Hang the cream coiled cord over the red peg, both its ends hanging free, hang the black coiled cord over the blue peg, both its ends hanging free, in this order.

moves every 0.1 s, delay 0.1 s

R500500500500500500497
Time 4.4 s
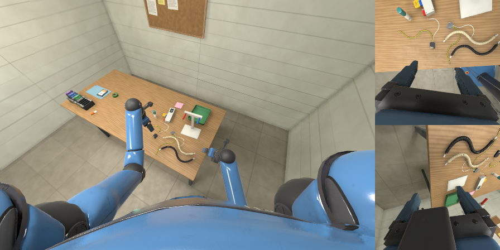C555 R537692327486588545408472526094e555649222 L433669366500598518570513430094e440641282

R496501502499504502500
R490502505498511505492
R484504509497519509500
R479506513496526512486
R476507514495529514500
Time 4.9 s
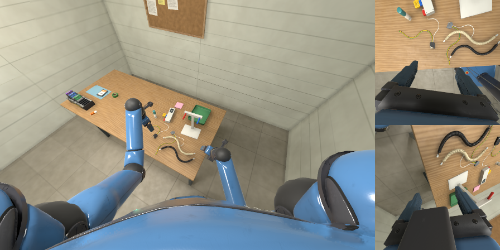C555 R530694331487589544423463551080e556651228 L433669366500598518570513430094e440641282

R474507514494531515495
R474507514494531515500
R475507514495531514494
R475507514495531514500
R474507514495531514494
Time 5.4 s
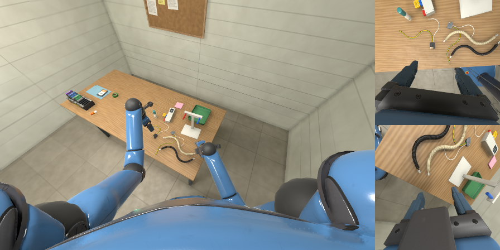C555 R516699339488590543477456587069e554653241 L433669366500598518570513430094e440641282

R474507514495531514500
R475507515496531514495
R475507515496532514500
R475507514495531514494
R474507514496531514500
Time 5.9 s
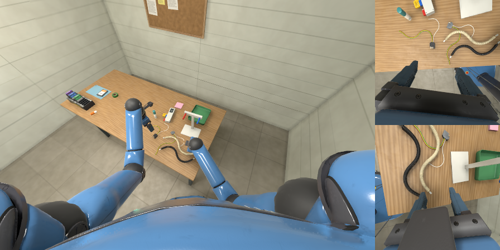C555 R502703348490591541542466584052e548652254 L433669366500598518570513430094e440641282

R474507514496532514495
R475509514496532514500
R475511514496531514494
R474518515496531514500
R475526516496530513500
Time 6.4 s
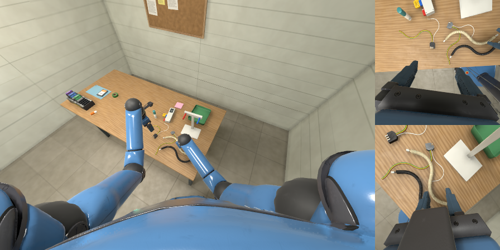C555 R487710356491591540589489544041e538649267 L433669366500598518570513430094e440641282

R481531513497524510500
R488533509499514506500
R495525504500506503500
R499510501
hold
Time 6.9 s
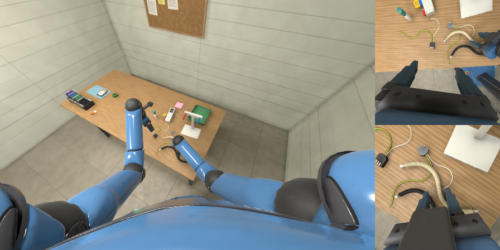C555 R482724360492591540598500521041e531646275 L433669366500598518570513430094e440641282

R501499500500500500500
hold
R500500500
R500506501
R500514504
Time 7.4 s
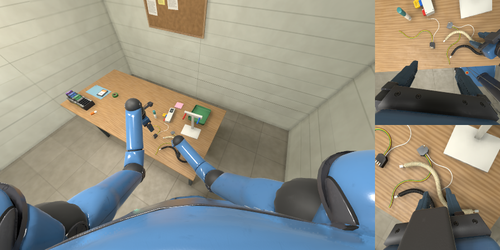C555 R481725361492591540598500521041e531645276 L433669366500598518570513430094e440641282

R500521506
R500524506500501501500
R500522505
R500518504
R500511502
